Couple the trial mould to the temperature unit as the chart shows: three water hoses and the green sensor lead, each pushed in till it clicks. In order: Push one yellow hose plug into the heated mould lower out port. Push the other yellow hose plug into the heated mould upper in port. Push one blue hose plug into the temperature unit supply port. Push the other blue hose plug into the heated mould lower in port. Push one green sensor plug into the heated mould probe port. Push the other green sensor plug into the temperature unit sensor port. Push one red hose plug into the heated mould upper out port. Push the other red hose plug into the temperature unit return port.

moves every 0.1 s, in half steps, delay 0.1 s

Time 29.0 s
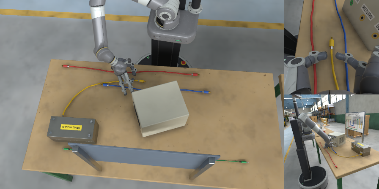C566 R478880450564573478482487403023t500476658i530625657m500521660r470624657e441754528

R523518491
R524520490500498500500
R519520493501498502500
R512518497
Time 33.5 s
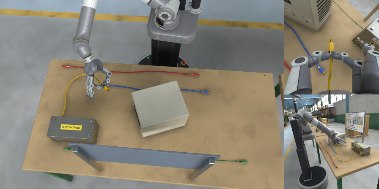C566 R428855421534573441420489441003t500484659i530598675m500510661r470598675e446745528

R415500462501538502500t500516490i500498501m500475483r500498501
R415500462501538502500
R415500462501538502500
R418504462503538501500
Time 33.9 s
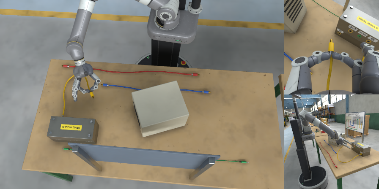C566 R409855412516574435407490466003t500485659i530596676m500511661r470596676e444746522

R419508464501538502500
R421514463501536502500
R426520464501534502500
R439526464501528502500
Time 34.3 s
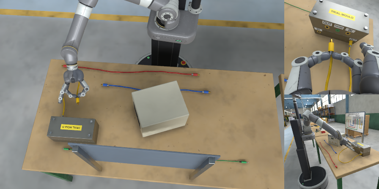C566 R390857404499575433401491492003t500485659i530595676m500511662r470596676e442749511

R454530464503524501500
R468530465501516502500
R480526465501510502500
R490522471
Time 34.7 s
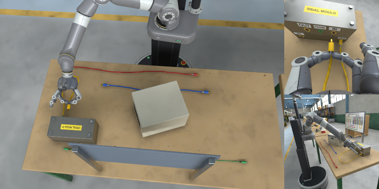C566 R381863396489575435401492507003t500485659i530595676m500511662r470596676e441754501

R495514475
R500510484t500515491i500499500m500476484r500498500
R501506490t500511493i500497501m500481488r500497501
Rt500508495i500497501m500486492r500497501
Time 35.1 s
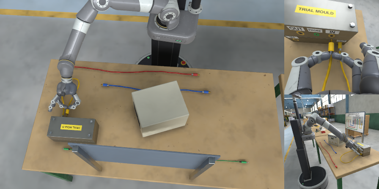C566 R380867392488576436401492508003t500485659i530594676m500510662r470594677e440757497

Ri500499501r500499500
R500500500
Ri500501500r500502499
hold
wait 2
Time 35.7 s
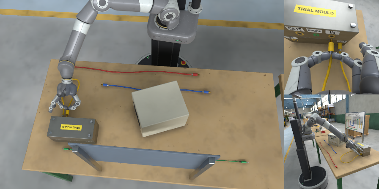C566 R380867391488575436401491508003t500484659i530593677m500510662r470594676e440757497

R501498497
R500498493498502501500
R499498491
R499500491
R498500489
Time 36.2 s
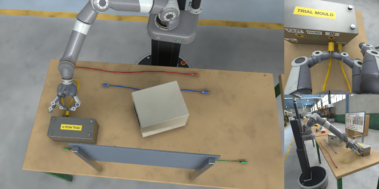C566 R379867390487575435401491509003t500484659i530593677m500510662r470594676e440757496

R500500488
R500498488
R499498491
R501500490
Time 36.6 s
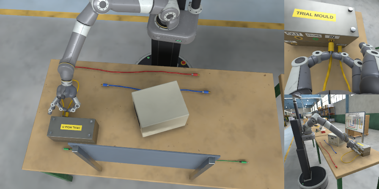C566 R379866388487575435401491509003t500484659i530593677m500510662r470594676e441758494

R501500486t500510494i500501499m500484490
R502498483t500512493m500482488
R505498481t500513493m500479487
R504498484t500514491m500477485
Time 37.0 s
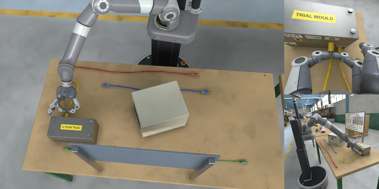C566 R379866386487575435401491509003t500484659i530594676m500511661r470594676e441758493

R504498479t500516490m500475483
R505498476m500474482
R505498476
R505498474
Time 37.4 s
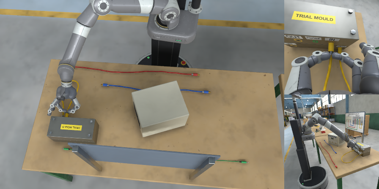C566 R379866386487575435401491510003t500484659i530594676m500510661r470594676e441758492

hold
R506500483
R505500488
R502500492
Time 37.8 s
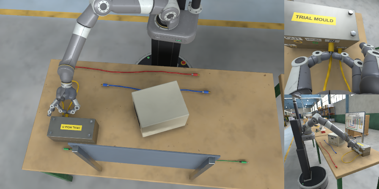C566 R379866385487575435401491509003t500485659i530594676m500511661r470594676e441758491

R502500496
R502502499
R501502502
R502502503
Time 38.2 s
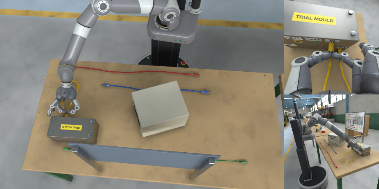C566 R379866385487575435401491509003t500485659i530594676m500510662r470594676e441758492

R500502504t500515491m500476484
Rt500513492i500499501m500479487
Rt500514491m500477485
Rt500516490m500475483
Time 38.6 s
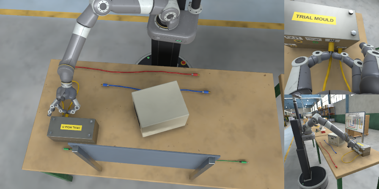C566 R379866385487575435401491509003t500485659i530594677m500510662r470594676e441759492

Rt500517489i500500499m500474482
Rt500515490i500504498m500477484r500503499
Rt500506495i500516492m500490491r500514493
Rt500495499i500526484m500506497r500522487
Rt500492498i500521486m500511498
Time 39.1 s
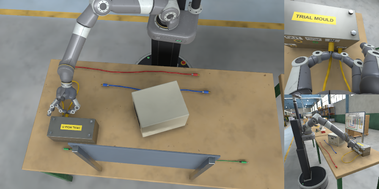C566 R379866385487575435401491509003t500484659i530604672m500510661r470603672e441759492

R499500503t500491499i500515488m500513500r500516489
Rt500494500i500509493m500508501r500510492
Rt500498500i500505496r500507494
hold
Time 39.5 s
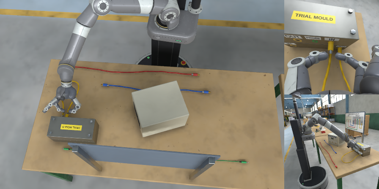C566 R379867386487575435401491509022t500476658i530624657m500522660r470622660e441759492

R501498502r500503497
R501494502r500503497
R501486506
R503478512r500503497
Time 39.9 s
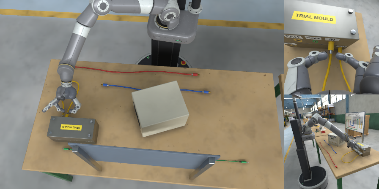C566 R379866386487575435401491509022t500476657i530625657m500522660r470619662e441757493

R506468515r500503497
R516458516r500503497
R529452513504498502500r500503497
R542450508505496504500
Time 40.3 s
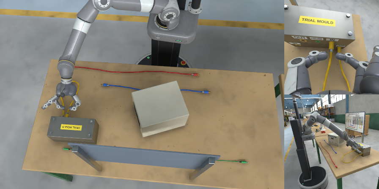C566 R382858389487575435401491509022t500476657i530625657m500522660r470617664e445748496

R561454497506494506500
R578460487507492508500
R592464479507492508500
R598468478508490509500r500506495
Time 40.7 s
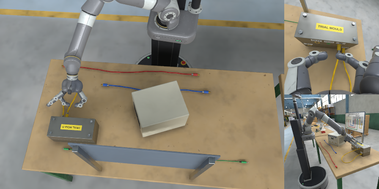C566 R396848388486577438401485504022t500476657i530625657m500522660r470616665e454734495

R603470477506490510500
R603470477505490509500
R604470479505488509500r500505496
R603470482503488510500r500505496
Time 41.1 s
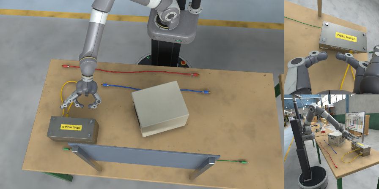C566 R418842383484578440403477496022t500476657i530625657m500522660r470618663e468722490

R604472483503488510500r500505496
R605472485503488510500r500504496
R603472486502488508500
R603472486502488508500r500503497
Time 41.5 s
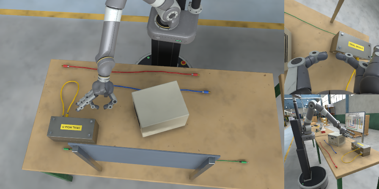C566 R442835379483578440406470487022t500476657i530625657m500522660r470622659e482713488

R602474489501488506500
R606476491500486507500r500505496
R605478494500484507500
R605480494499484505500r500502498
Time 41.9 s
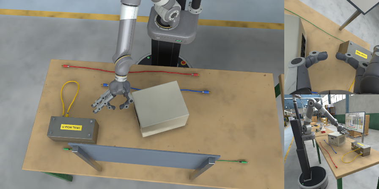C566 R465830377484577438409464478022t500476657i530625657m500522660r470624658e497706487

R606484496499484505500
R607488500500482504500
R608490502499480503500
R606494503498480501500
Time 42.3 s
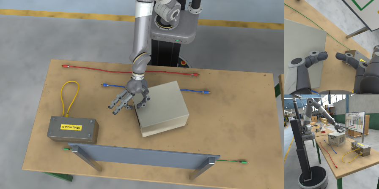C566 R488826377489576436414460467022t500476657i530625657m500522660r470625657e507702489

R604496504498480501500
R605498506498478501500
R607502509499478498500
R605504509499478498500
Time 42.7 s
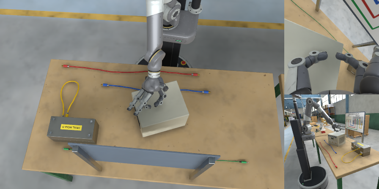C566 R512825378499575434421458455022t500476657i530625657m500522660r470625657e512701491

R606506510499476498500
R608506511501474497500
R605508513501474497500
R604512516501474497500
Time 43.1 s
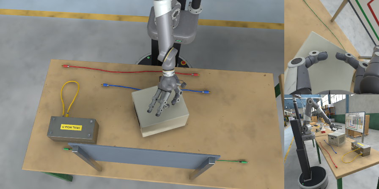C566 R536827380511575435430459441022t500476657i530625657m500522660r470625657e514701489

R602516519501472495500
R600520525501472495500
R593526529501472495500
R593532536503470494500
